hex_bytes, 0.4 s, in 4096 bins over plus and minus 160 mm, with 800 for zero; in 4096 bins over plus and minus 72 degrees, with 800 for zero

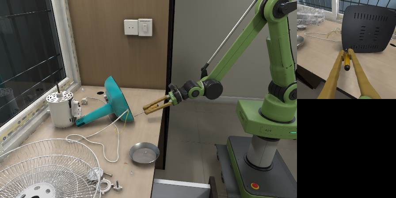R -10 545 927, -91 37 -18, -31 -34 89, 10. Camera 606, 0 46 89, 100 0 0

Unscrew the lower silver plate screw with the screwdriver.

7DA7DC82F800800800FFF
